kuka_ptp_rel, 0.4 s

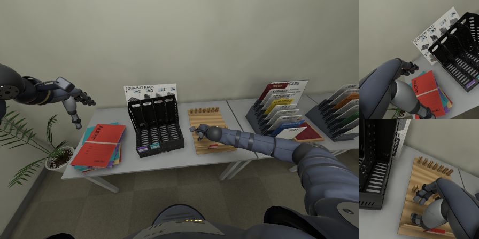R joints 47 46 -79 104 19 -59 89, 534 -169 920, 5 19 -98, 98 -21 0, 24, tips 14 27 125, 24 66 126, 6 66 126, -10 40 66, -21 39 60. L joints 49 64 -22 127 64 -98 43, 469 309 1243, 0 0 -100, -100 0 0, 96, tips 15 12 123, 21 -106 124, 4 -106 125, -12 -107 122, -28 -104 102. Torso joints 852. Base. Head -6 49. Camera 128 -7 1561, 66 -6 -75, -10 -100 0

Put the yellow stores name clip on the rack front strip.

R: PTP_REL {A1 1.63, A2 9.20, A3 -3.26, A4 -1.61, A5 2.77, A6 5.70, A7 -11.39}
L: PTP_REL {A1 -0.12, A2 0.10, A3 0.08, A4 -0.15, A5 0.05, A6 0.17, A7 -0.16}
